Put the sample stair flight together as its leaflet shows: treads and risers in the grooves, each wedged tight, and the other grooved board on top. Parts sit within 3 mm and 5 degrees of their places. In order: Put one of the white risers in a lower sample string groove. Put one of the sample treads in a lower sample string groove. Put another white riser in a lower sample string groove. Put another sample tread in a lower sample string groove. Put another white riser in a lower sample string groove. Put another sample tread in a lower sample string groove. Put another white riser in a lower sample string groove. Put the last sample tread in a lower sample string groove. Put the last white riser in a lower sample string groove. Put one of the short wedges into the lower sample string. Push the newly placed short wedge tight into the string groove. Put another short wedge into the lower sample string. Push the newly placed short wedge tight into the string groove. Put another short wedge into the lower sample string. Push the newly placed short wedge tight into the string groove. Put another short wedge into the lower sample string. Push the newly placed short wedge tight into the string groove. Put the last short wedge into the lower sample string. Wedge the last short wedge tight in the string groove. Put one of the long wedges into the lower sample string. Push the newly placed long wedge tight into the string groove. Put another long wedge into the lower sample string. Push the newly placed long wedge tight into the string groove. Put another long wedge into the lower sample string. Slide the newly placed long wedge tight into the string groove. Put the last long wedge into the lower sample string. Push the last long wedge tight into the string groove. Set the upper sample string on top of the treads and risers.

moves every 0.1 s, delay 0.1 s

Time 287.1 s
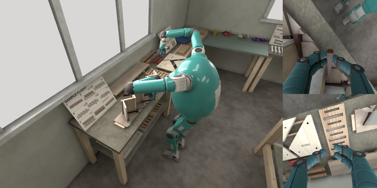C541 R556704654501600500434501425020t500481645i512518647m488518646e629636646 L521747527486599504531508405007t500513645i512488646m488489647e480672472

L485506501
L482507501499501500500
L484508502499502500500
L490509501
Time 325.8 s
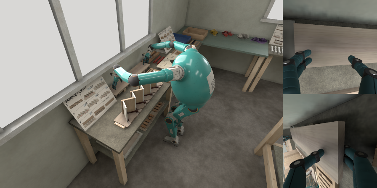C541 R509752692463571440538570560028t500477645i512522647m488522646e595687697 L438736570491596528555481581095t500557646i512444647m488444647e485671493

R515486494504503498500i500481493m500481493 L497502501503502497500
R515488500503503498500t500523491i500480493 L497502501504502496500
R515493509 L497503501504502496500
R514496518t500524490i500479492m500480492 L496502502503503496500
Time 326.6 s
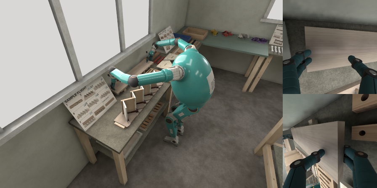C541 R519747699461572443541569560026t500479644i512522647m488522646e606682701 L435738572504593536557468576095t500557646i512444647m488444647e484674496

R505499508
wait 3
R501499502
hold
L500500499
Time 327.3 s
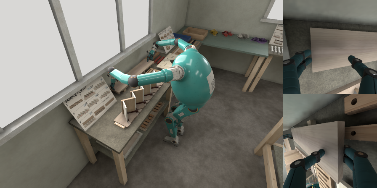C541 R521747701461572443540569560026t500479644i512522647m488522646e607683701 L435738572505593538557467575095t500557646i512444647m488444647e484675497

hold
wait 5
L499507498500500498500
L498515497500500495500
R500499501 L499519499501501494500
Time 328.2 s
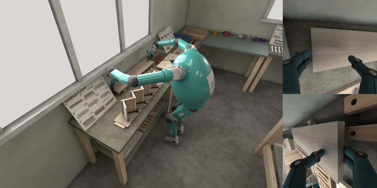C541 R521747701461572443540569560026t500479644i512522647m488522646e607683701 L435740571507592538557465575095t500557646i512444647m488444647e483677498

L499519500502501495500
L501518501502501495500
L502516502503500495500
L502512503504500495500
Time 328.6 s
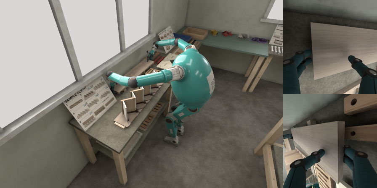C541 R521747701461572443541569560026t500479644i512522647m488522646e607683701 L435747571515591539555459573095t500557646i512444647m488444647e483682501

L502508504504501496500
hold
L501501501501500499500
hold
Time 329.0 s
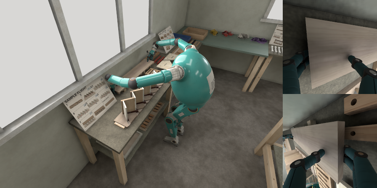C541 R521747701461572443541569560026t500479644i512522647m488522646e607683701 L435751573520588544553453571095t500557646i512444647m488444647e483686504

Rt500521492i500478491m500478491
Lt500495500i500504500m500503500
Lt500487500i500512500m500511500
Lm500512500
Li500512500m500512500
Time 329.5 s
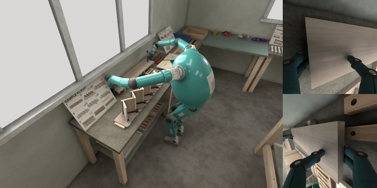C541 R521747701461572443541569560026t500479644i512522647m488522646e607683701 L436751573520587544553452570083t500550646i512451647m488450647e483686504

Lt500494500i500499500m500500499
Lt500494500m500498500
Lt500492500i500497500
Lt500494500i500510500m500509500
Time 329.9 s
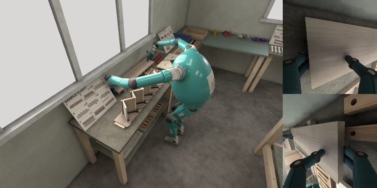C541 R521747701461572443541569560026t500479644i512522647m488522646e607683701 L436751573521587545552452570079t500547645i512451647m488452646e483686504

Lt500484499i500519499m500519499
Lt500476496i500525497m500525497
Lt500476497i500522498
Rt500520493 Lt500472495i500523496m500523496
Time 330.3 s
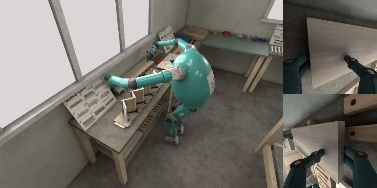C541 R521747702461572443541569560026t500479644i512522647m488522646e607683701 L435751573521587545552451570070t500545645i512457647m488460646e483686504

Lt500476496i500519497m500518497
Lt500482498i500515498m500514498
L501499503t500489499i500509499m500509499
L502499504t500493501i500506500m500505500
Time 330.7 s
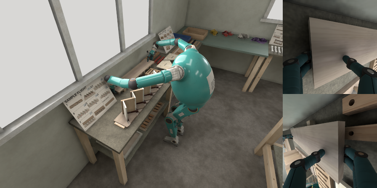C541 R521748702461572443541569560026t500479644i512523647m488523646e607683701 L435751572522585547551449569063t500542644i512461646m488463646e483687504

L502499505t500496501i500504500m500503500
Lt500498501i500503500m500503500
L502500504t500500501i500503500m500503500
Lt500499501i500505500m500505500
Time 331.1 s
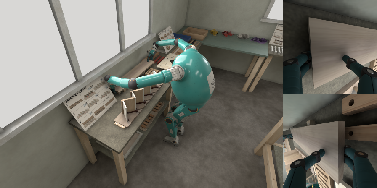C541 R521747702461573443541569560026t500479644i512523647m488523646e607683701 L436751573522586546551449569065t500542645i512458647m488461647e483687504

Lt500496500i500508499m500507499
R499497497 L502499503t500490500i500512499m500511499
R501492495 L505494501t500486499i500515498m500514498
R505485493502499500500 L509486498498500503500t500487499
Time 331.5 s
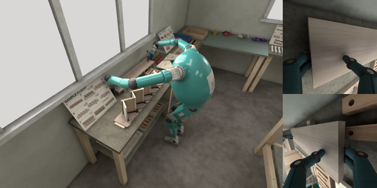C541 R522747702461573443541569560026t500479644i512523647m488523646e608682701 L436751573522586546551450569066t500542645i512457647m488460647e483686503

R510478489503499502500t500518494i500476490m500476490 L515476494499499505500t500488499i500514498m500513498
R514474487504499504500 L522469489499499508500t500490500i500513499m500512499
R518470484505498505500e532474503 L528464486500498510500t500491500i500512499m500511499
R521468483505497506500e534473501 L532461484500498510500t500492500i500511499m500510499
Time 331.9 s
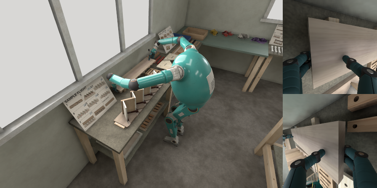C541 R526740699459572444538569562026t500480644i512523647m488523646e616677703 L442743569518586548552450569066t500541645i512458647m488460647e486680492

R522467482504497506500e535474498 L534459483500498509500i500511499e524459460
R523467482504498505500e534474496 L533459484500498509500
R522464483504498505500 L531458485499498508500
R522463482503498503500 L530458486498499506500
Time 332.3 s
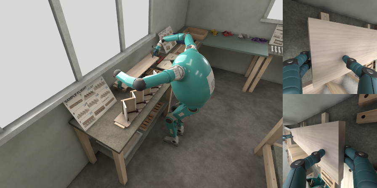C541 R537725693453570446528570566026t500480644i512523647m488523646e636664701 L457725560506585553556453569066t500541645i512457647m488460647e500661470

R522462481503499501500 L527458487498499505500
R521462482 L525459488
R518467484 L521465490
R514475487 L516474494
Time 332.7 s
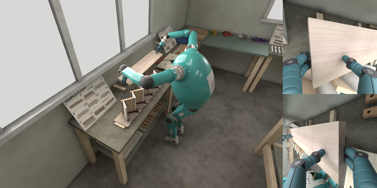C541 R547709687451569447525570567026t500480644i512523647m488523646e647654696 L468709554503584554557454569066t500541645i512457647m488460647e511651462

R507485491 L509484498
hold
hold
hold
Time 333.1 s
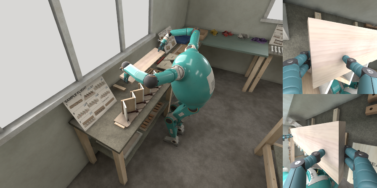C541 R550705685451569447525570567026t500480644i512523647m488523646e649653695 L471704552503584553557454569066t500541645i512457647m488459647e513649461

hold
hold
B499503500
B497506500
Rt500517495i500475490 L502497501 B495510500
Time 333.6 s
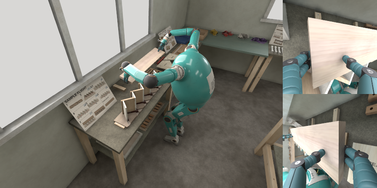C541 R550705684451569446525570567026t500480644i512523647m488523646e649653694 L471704551504585553557454569066t500541645i512457647m488459647e513649459

B494514500
B492518500
B490522500
B489525500
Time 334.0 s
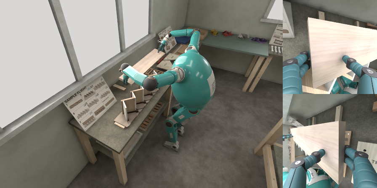C541 R549705676451569446525570567026t500480644i512523647m488523646e648653685 L470704543504585553557454569066t500541645i512457647m488459647e512649451

B488528500
B486530500
B485532500
B485534500
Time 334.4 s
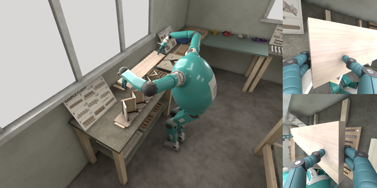C541 R547705663451569446525570567026t500480644i512523647m488523646e647653675 L468704530504584553557454569066t500541645i512457647m488459647e510649441

B484536500
B484537500
B484537500
B483537500
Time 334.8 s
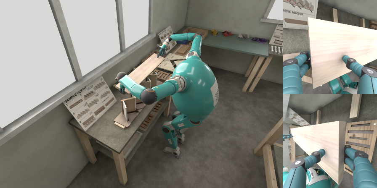C541 R544704643451569446525570567026t500480644i512523647m488523646e644653653 L466704510504584553557454569066t500541645i512457647m488459647e508649419

Rm500475489 B483537500
B484536500
B485534500
B486533500
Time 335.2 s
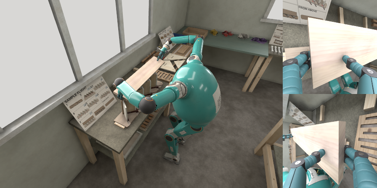C541 R543704628451569446525570567026t500480644i512523647m488523646e643653640 L464704494504584554557454568066t500541645i512457647m488459647e506649406

B486531500
B487528500
B489525500
B490522500
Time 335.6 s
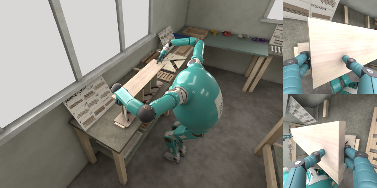C541 R541704613451569446525570567026t500480644i512523647m488523646e641653625 L462704480504584554557454568066t500541645i512457647m488459647e504649391

B492518500
B494514500
B495511500
B497507500
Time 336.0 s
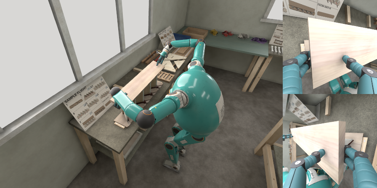C541 R540704604451569446525570567026t500480644i512523647m488523646e639653615 L461704471504584554557454569066t500541645i512457647m488459647e503649380

hold
hold
hold
hold
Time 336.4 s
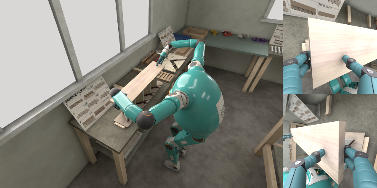C541 R540705604451569446525570567026t500480644i512523647m488523646e639653614 L461704471504584553557454569066t500541645i512457647m488459647e503649380

hold
hold
hold
hold
R498508495502499500500 L502505500498499503500
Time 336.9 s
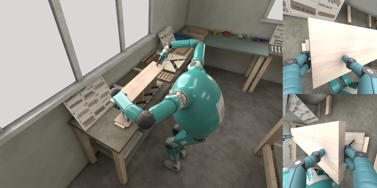C541 R540705604451569446525570567026t500480644i512523647m488523646e639653614 L461704471504584553557454569066t500541645i512457647m488459647e503649380

R497517494 L502514498498499504500
R497518494503499500500 L502516497
R498515494i500475489 L501512499
R499512495 L502510500497499503500
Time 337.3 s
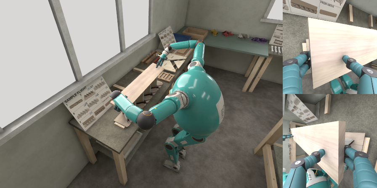C541 R539711603450568446523570568026t500480644i512523647m488523646e638655615 L461711469502584554557454569066t500541645i512457647m488459647e503649379

R500510496502500498500 L503508500
R500506496501500496500 L503504500496499500500
R500503496499500494500 L502501500494499497500
R499503497497500491500 L500500502492499494500
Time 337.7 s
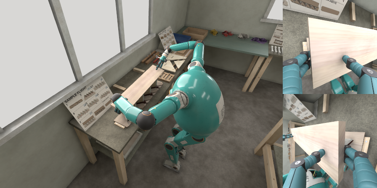C541 R539716603452568445525571566026t500479644i512523647m488523646e636656616 L461715469504585553555454569066t500541645i512457647m488459647e502650380

R498503498496500488500 L499500503491499492500
R498502498497500489500 L500500503491500494500
R499501498499500493500 L501500503493500496500
R500502498 L502501502
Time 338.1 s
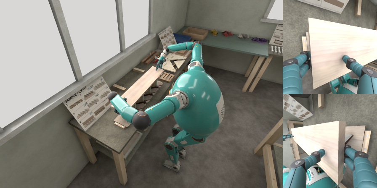C541 R539717603461569439534572560026t500479644i512523647m488523646e632659618 L461716469516588546549453573066t500541645i512457647m488460647e496655383

R500503497 L502502502
hold
hold
R499503497503499497500t500509498i500487496m500487496 L502501502496500502500t500494500i500509499m500508499
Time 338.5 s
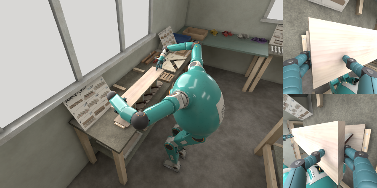C541 R539717603461569439535572560026t500479644i512522646m488522646e631659618 L461716469517587546549453573066t500542645i512457647m488460646e496655384

R499502497t500501500i500500501m500500501 L502500502t500502501i500500501m500499501
R499501497t500499500i500501500m500501500 L502499502495500503500t500512501i500490500m500488501
R500500497t500497500i500502499m500502499 Lt500515501i500487500m500485500
R500500498t500496500i500502499m500502499 L501498501t500515500i500488499m500485499
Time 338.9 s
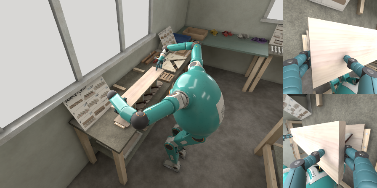C541 R539717603463570439536571561031t500477644i512526647m488525647e631659618 L462716470516589543549455575083t500551646i512450647m488451648e495655384

R500499499t500491500i500507499m500507499 L500498500497500502500t500511499m500491499
R500498499t500487501i500511500m500511500 L500498499t500503499i500498499m500497499
R501498500501500499500t500488501i500511500m500512500 L499498499499500501500t500499500
R504499505t500494501i500505500m500505500 L496499494i500501500m500501500
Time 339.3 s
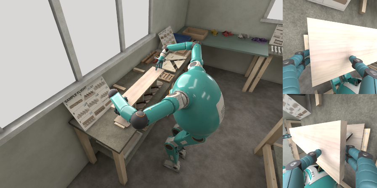C541 R539717602464571440536570562049t500467645i512533647m488533646e631659618 L462715469514590541550458576099t500559645i512443646m488443646e495655384

R507499510i500501500m500501500 L494499489
R510494514i500498500m500498500 L492493485
R512487516 L492486482
R515478513 L496476481
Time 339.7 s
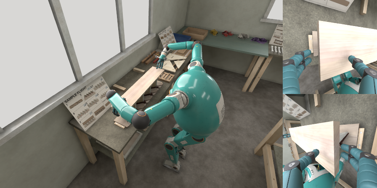C541 R543714608464572441537570562055t500464645i512536647m488536646e633658617 L458712463514590540550458576097t500557646i512444646m488444646e498653382

R517471509501500499500 L500469480
R524471503504500497500 L508470477
R531475498507500496500 L514474472502501499500
R535481493510500494500 L520478468503501498500
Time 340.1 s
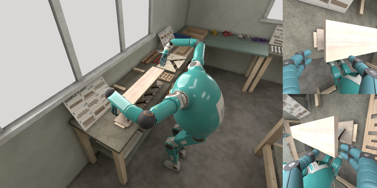C541 R554702610466577445539564566054t500464645i512535647m488535646e642651612 L461699453514590542551457575096t500557646i512444646m488444647e508646377

R537487490512500492500 L524483467503500497500e537484485
R531491491510500493500 L520488473503500498500
R521494494507500495500 L514491481502501499500
R510497497504499497500 L507495490501501499500
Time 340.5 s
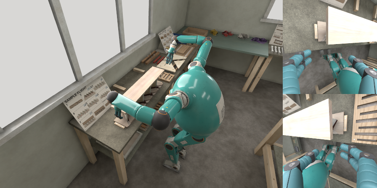C541 R567698607473586457545551574054t500464645i512535647m488535646e651644606 L469694441516588545550453573096t500557646i512444646m488444647e519641373

R503499499e503502499
hold
hold
hold
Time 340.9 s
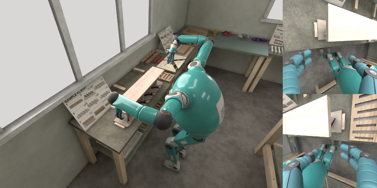C541 R568697607475588459545548575054t500464645i512535647m488535646e653644604 L470693440517587546550453573096t500557646i512444646m488444647e522640372

hold
hold
L500500501
hold
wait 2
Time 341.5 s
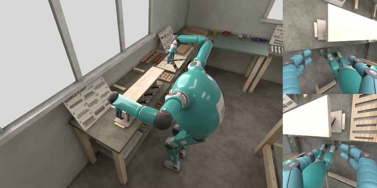C541 R568697607475588459545548575054t500464645i512535647m488535646e653644604 L470693440517587546550453573096t500557646i512444646m488444647e522640372

hold
hold
hold
hold
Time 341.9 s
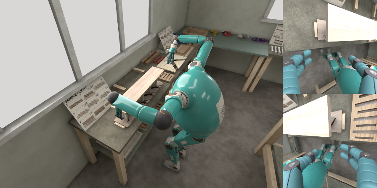C541 R568697607475588459545548575054t500464645i512535647m488535646e653644604 L470693440517587546550453573096t500557646i512444646m488444647e522640372

hold
hold
hold
hold
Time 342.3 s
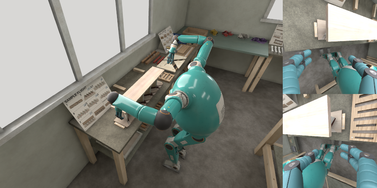C541 R568697607475588459545548575054t500464645i512535647m488535646e653644604 L470693440517587546550453573096t500557646i512444646m488444647e522640372

done
